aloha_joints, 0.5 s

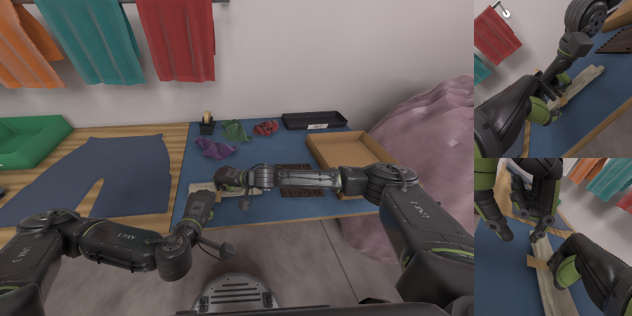R joints 68 33 -98 104 34 -21 38, 454 53 809, 18 34 -93, 43 82 38, 0, tips 21 45 81, 18 44 123, 6 44 74, -10 40 66, -22 39 60. L joints 53 39 -99 143 -18 -94 87, 360 64 854, 45 -10 -89, -87 19 -46, 10, tips 15 -29 124, 15 -65 126, 6 -44 74, -10 -41 66, -22 -39 59. Torso joints 374. Base. Head -3 46. Camera 102 -4 1344, 69 -4 -72, -5 -100 0
[0.918, 0.684, -1.726, 2.493, -0.309, -1.636, 1.522, 0.10, 0.015, -0.029, 0.124, 0.015, -0.065, 0.126, 0.006, -0.044, 0.074, -0.010, -0.041, 0.066, -0.022, -0.039, 0.059, 1.193, 0.570, -1.703, 1.814, 0.591, -0.365, 0.668, 0.00, 0.021, 0.045, 0.081, 0.018, 0.044, 0.123, 0.006, 0.044, 0.074, -0.010, 0.040, 0.066, -0.022, 0.039, 0.060, 0.374, 0.000, 0.000, 0.000, -0.051, 0.805]

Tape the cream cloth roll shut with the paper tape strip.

[0.917, 0.683, -1.727, 2.494, -0.312, -1.639, 1.522, 0.10, 0.015, -0.029, 0.125, 0.015, -0.065, 0.126, 0.006, -0.044, 0.074, -0.010, -0.041, 0.066, -0.021, -0.039, 0.059, 1.297, 0.619, -1.745, 1.865, 0.699, -0.358, 0.649, 0.00, 0.021, 0.045, 0.081, 0.018, 0.046, 0.124, 0.006, 0.044, 0.074, -0.010, 0.040, 0.066, -0.022, 0.039, 0.060, 0.374, 0.000, 0.000, 0.000, -0.051, 0.805]
